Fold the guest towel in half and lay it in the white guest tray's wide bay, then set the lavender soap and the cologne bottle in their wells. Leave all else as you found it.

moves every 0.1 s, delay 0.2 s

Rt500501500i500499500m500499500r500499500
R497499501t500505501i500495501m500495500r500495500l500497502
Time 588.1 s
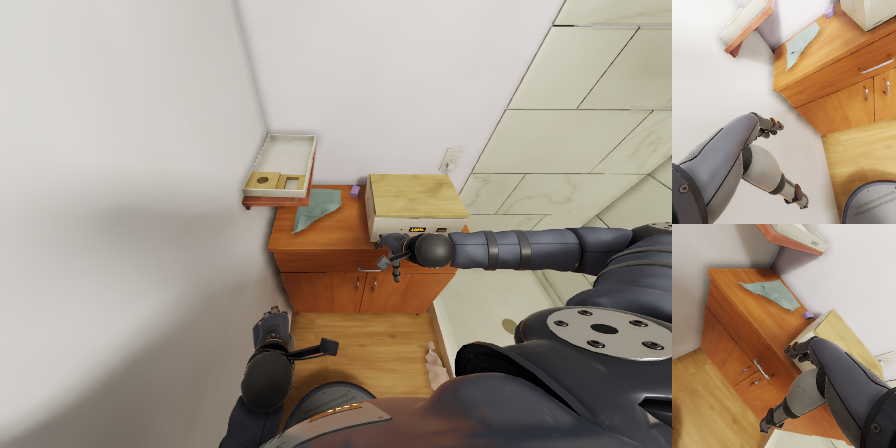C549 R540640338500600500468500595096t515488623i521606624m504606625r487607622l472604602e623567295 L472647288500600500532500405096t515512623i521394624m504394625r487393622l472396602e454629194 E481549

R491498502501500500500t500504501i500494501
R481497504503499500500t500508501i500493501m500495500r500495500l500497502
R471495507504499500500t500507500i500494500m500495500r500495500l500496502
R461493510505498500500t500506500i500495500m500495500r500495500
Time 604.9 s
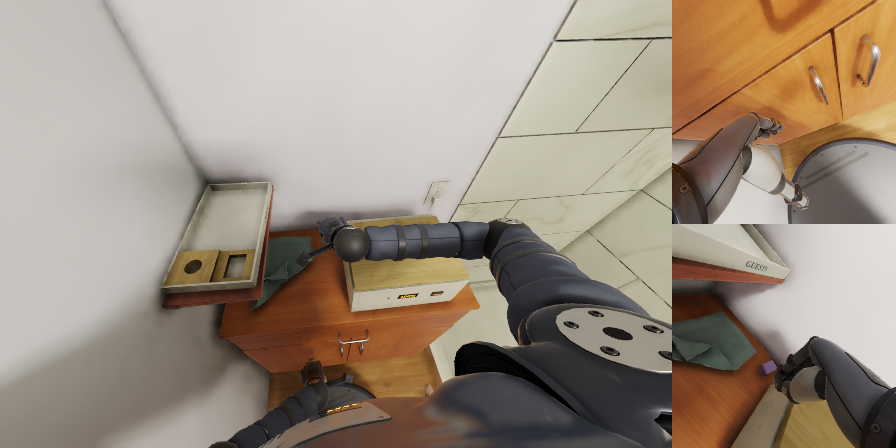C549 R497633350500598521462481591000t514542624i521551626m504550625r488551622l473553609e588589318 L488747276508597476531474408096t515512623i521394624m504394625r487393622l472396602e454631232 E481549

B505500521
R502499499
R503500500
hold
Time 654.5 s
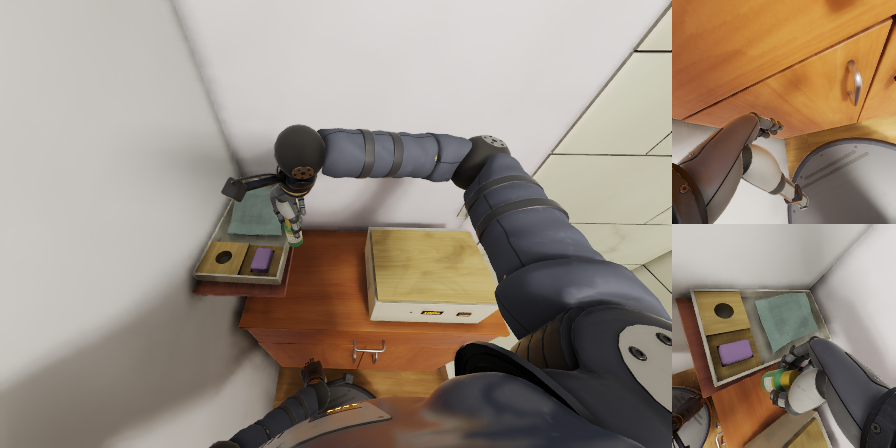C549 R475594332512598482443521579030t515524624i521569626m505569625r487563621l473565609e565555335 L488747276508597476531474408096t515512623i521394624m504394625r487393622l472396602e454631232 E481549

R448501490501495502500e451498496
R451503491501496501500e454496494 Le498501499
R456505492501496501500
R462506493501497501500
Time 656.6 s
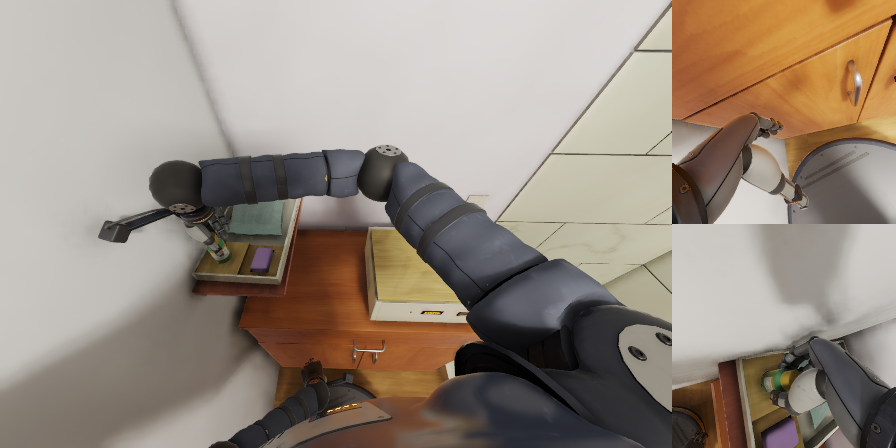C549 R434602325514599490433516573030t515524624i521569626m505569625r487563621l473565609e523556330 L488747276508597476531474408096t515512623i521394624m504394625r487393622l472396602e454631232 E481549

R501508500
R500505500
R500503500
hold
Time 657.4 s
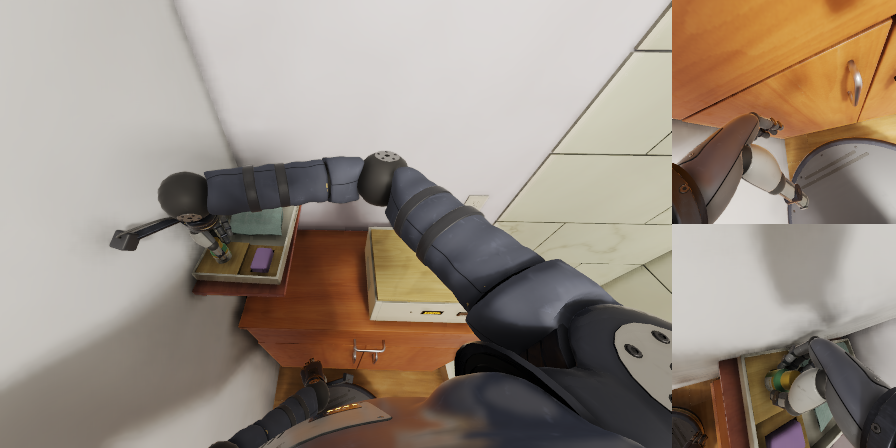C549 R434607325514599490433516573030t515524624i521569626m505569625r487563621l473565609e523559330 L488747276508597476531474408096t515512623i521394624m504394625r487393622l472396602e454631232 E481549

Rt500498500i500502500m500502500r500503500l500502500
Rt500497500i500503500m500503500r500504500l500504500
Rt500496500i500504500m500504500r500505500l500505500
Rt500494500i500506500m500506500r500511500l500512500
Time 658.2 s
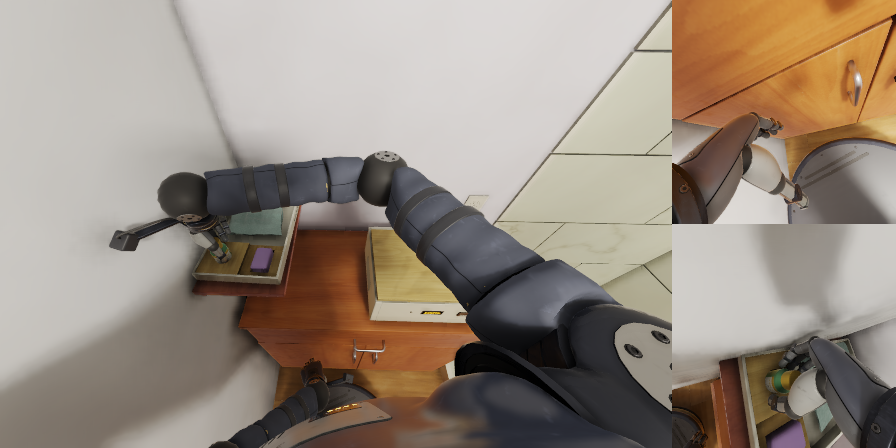C549 R434607325514599490433516573045t515517625i521577626m504577626r487576622l473578609e523559330 L488747276508597476531474408096t515512623i521394624m504394625r487393622l472396602e454631232 E481549

hold
R500499500t500501500
R500496500
R500493500
R500486500e500490501
R501480500e502485502
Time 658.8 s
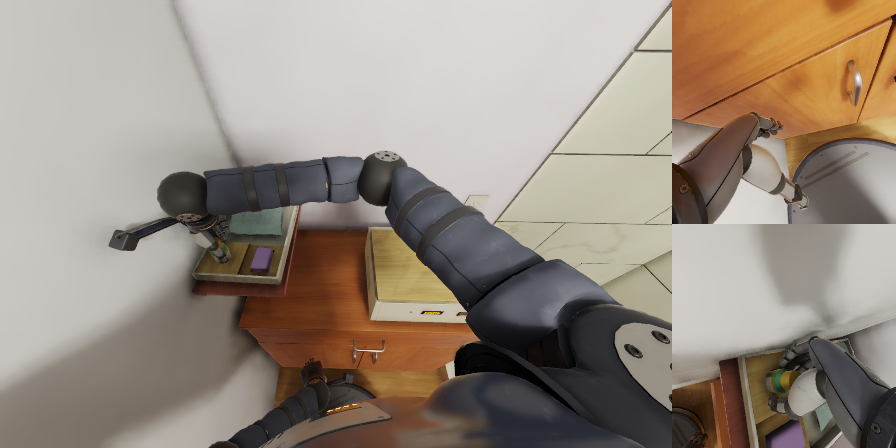C549 R434606325514599490433516573045t515517625i521577626m504577626r487577622l473579609e523559330 L488747276508597476531474408096t515512623i521394624m504394625r487393622l472396602e454631232 E481549

R506475501
R512473502
R521475503
R531480505
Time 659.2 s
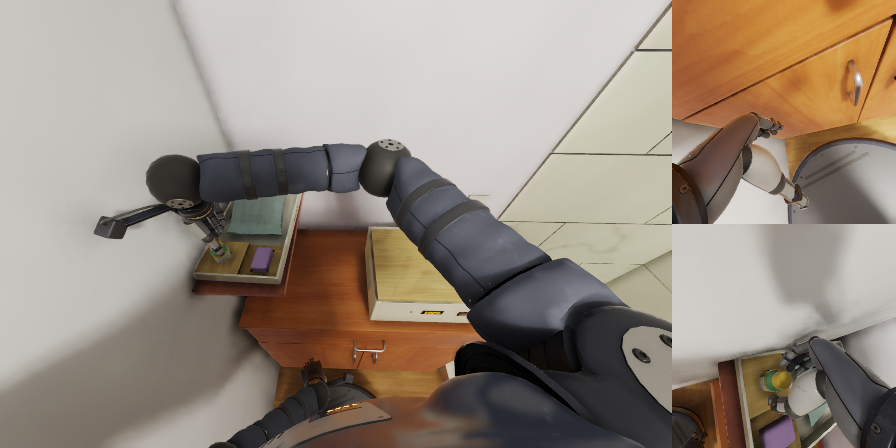C549 R435598325514599490433516573045t515517625i521577626m504577626r487577622l473579609e524553331 L488747276508597476531474408096t515512623i521394624m504394625r487393622l472396602e454631232 E481549

R540486506
R544490506
R541493506
R535494505e535496505
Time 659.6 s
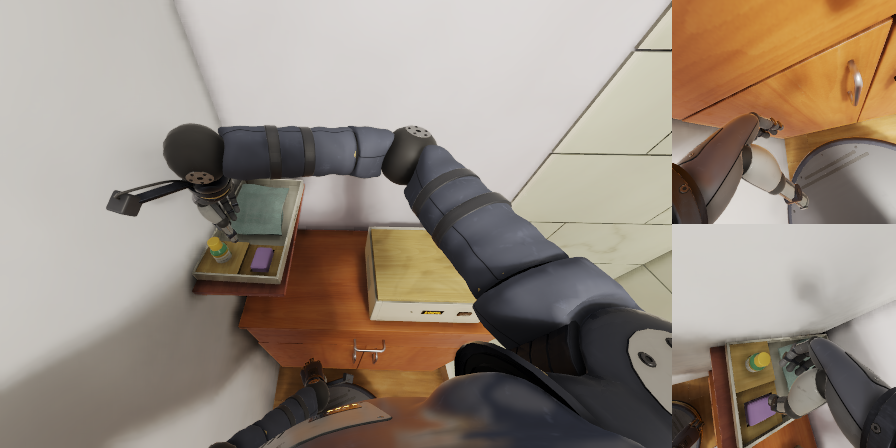C549 R447589327513599491433516573045t515517625i521577626m504577626r487578622l473579609e535550334 L488747276508597476531474408096t515512623i521394624m504394625r487393622l472396602e454631232 E481549

R524496503
R515497502
R506499501
hold
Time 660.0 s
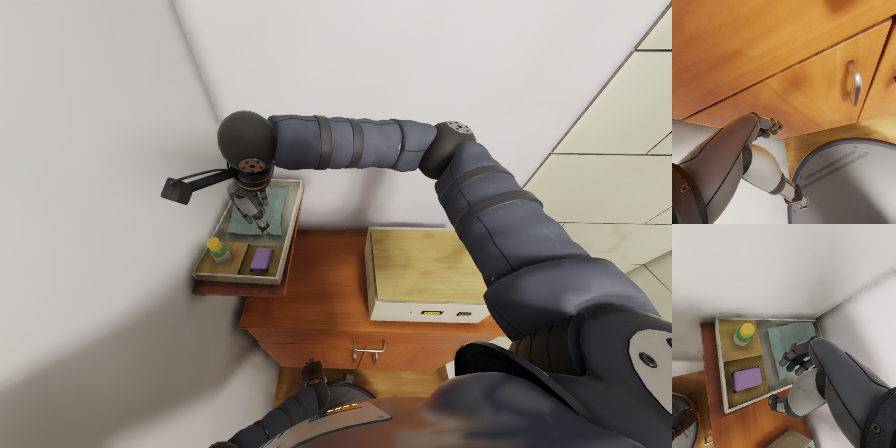C549 R462587329513599491433516573045t515517625i521577626m504577626r487578622l473579609e549549336 L488747276508597476531474408096t515512623i521394624m504394625r487393622l472396602e454631232 E481549

R500500500
R500500500
hold
hold
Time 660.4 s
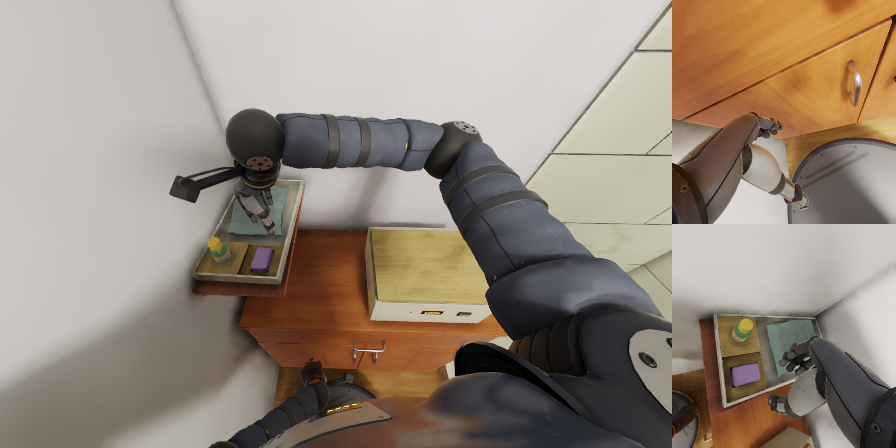C549 R464587329514599490433516573045t515517625i521577626m504577626r487578622l473579609e551550336 L488747276508597476531474408096t515512623i521394624m504394625r487393622l472396602e454631232 E481549

hold
hold
hold
hold
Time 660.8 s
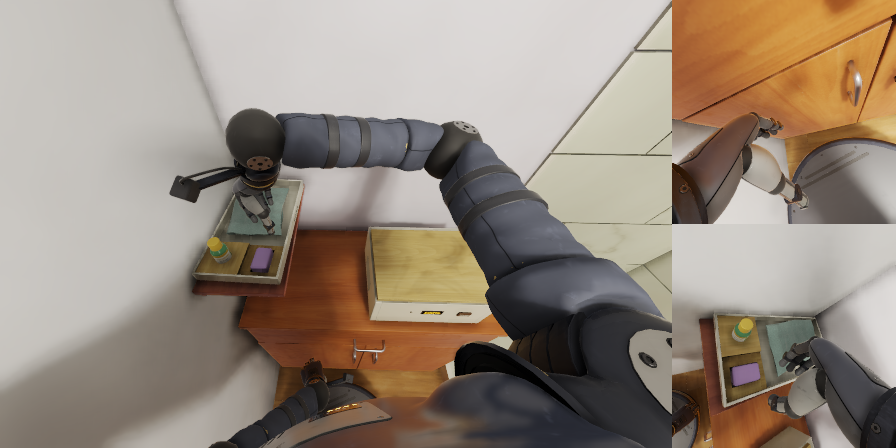C549 R464587329514599490433516573045t515517625i521577626m504577626r487578622l473579609e551550336 L488747276508597476531474408096t515512623i521394624m504394625r487393622l472396602e454631232 E481549

hold
hold
hold
hold
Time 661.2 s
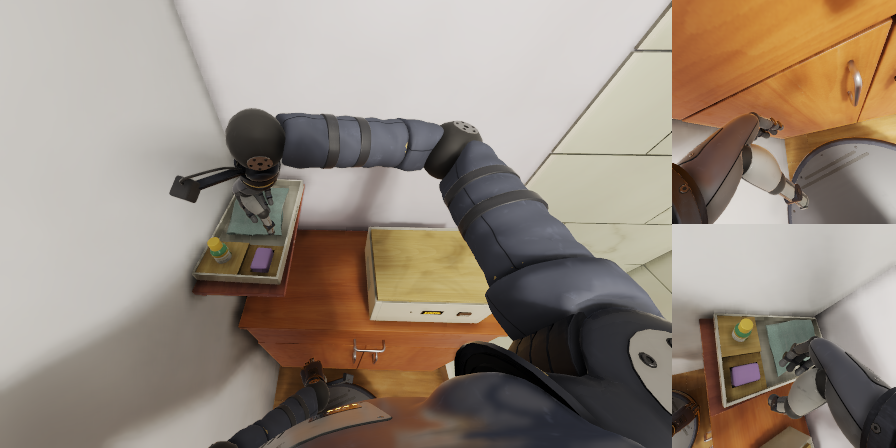C549 R464587329514599490433516573045t515517625i521577626m504577626r487578622l473579609e551550336 L488747276508597476531474408096t515512623i521394624m504394625r487393622l472396602e454631232 E481549

done
